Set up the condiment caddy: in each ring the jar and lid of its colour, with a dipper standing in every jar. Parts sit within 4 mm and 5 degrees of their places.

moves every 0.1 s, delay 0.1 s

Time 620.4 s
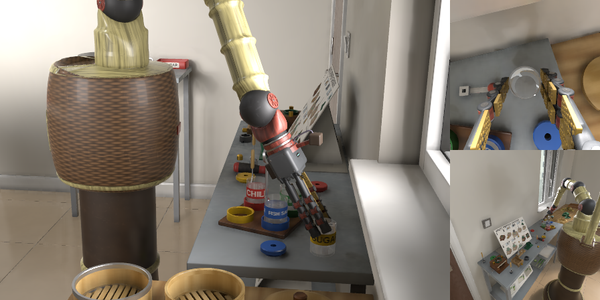C517 R553633563549585483467500406053e481492630

R498498502500500500490
hold
hold
hold
hold
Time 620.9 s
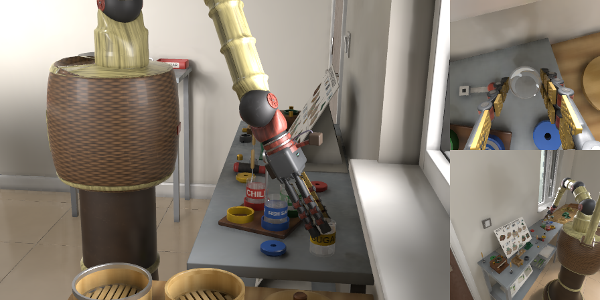C517 R553633563549585483467500406052e481492630

hold
R499486501
R498471502
R494455503
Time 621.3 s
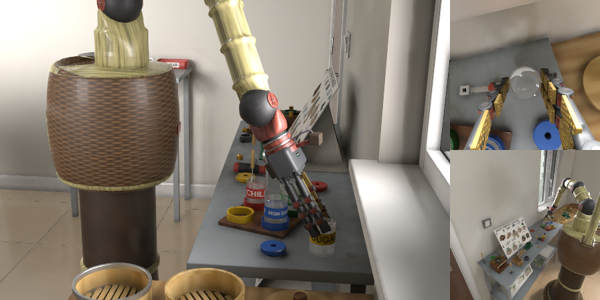C517 R552632563549586483467500406052e481491630

R486449508
R475451512500501500500
R464460516500502500500
R456472521
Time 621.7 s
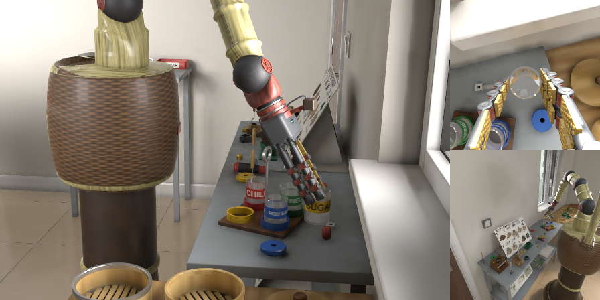C517 R547613565549585482466499406052e475473636

R452480524501502500500
R454484530
R457485535
R462485541
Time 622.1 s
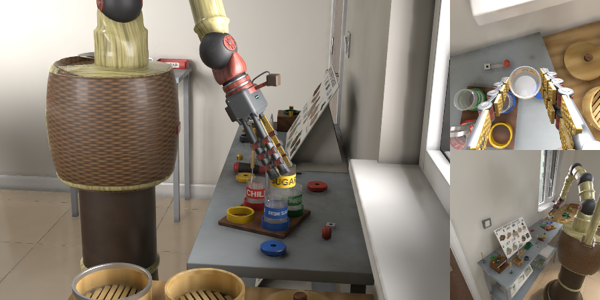C517 R529604575549585480463500407052e464459643

R466487544500498500500e483478521
R469495547e486483517
R473507545501497500500
R480527534
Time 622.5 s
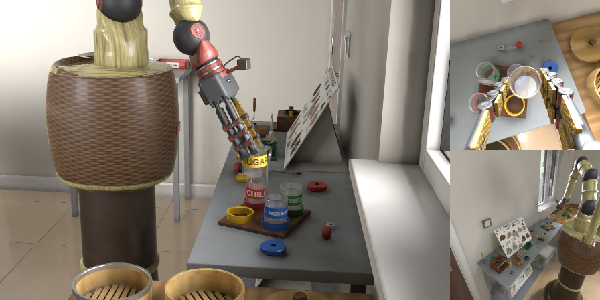C517 R514599593549585480465499406052e456449653

R488542520
R494546510501499501500
R497539504
R498527502
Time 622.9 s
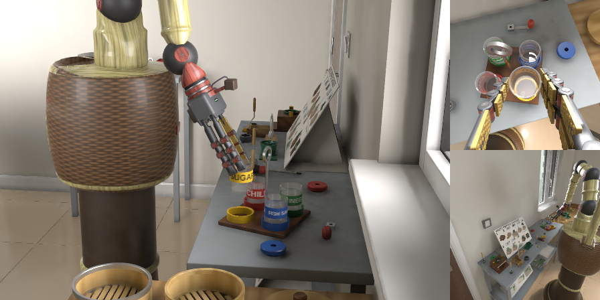C517 R509617602549585483467501405052e457462649

R498517503
R498506502
hold
hold
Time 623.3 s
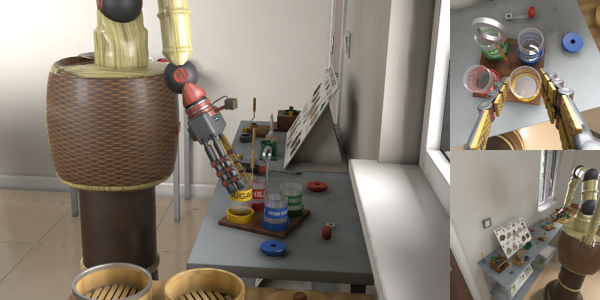C517 R509624603549585483467500405052e458466648

hold
hold
hold
R499499502
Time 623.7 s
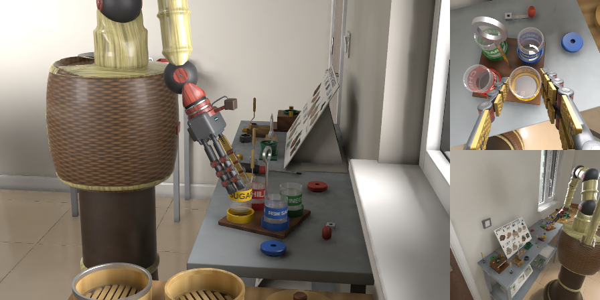C517 R509624603549585483467500406052e458466648

R500501502
R500503502
R500503501
R499503501
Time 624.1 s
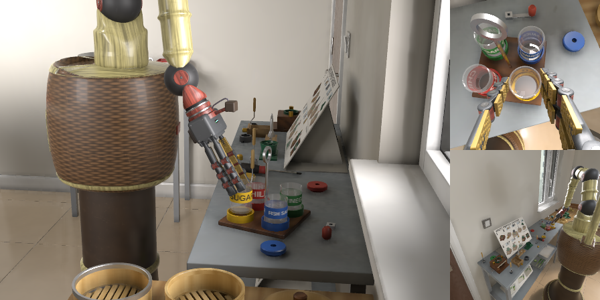C517 R509625603549585483467500406052e458468647

R499504501
R499504501
R499504501
R499504502
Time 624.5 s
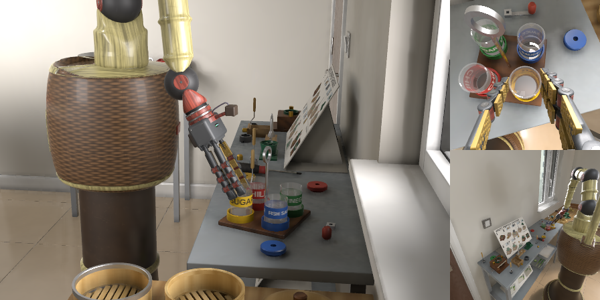C517 R509628603549585483467500406052e459470647

R499504502
R499503501
R499504501
R499504502
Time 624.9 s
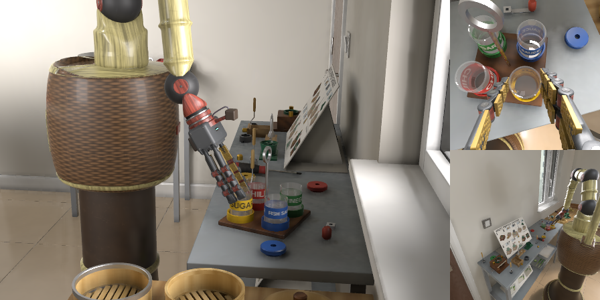C517 R509630603549585483467500406052e459472646

R499498501
hold
hold
hold
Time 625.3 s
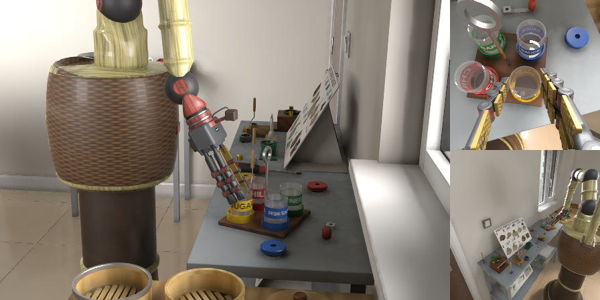C517 R509630603549585483467500406052e459472646

hold
hold
R499498502500500500514
hold
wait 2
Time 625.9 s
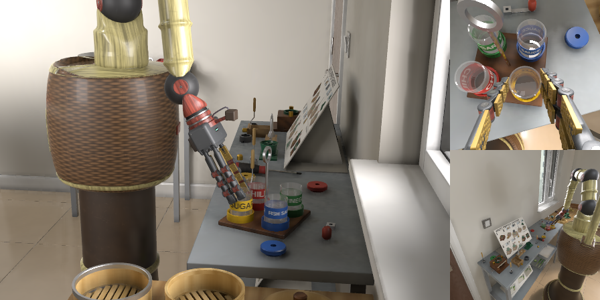C517 R509630603549585483467500406053e459472646

hold
hold
hold
hold
R499486502
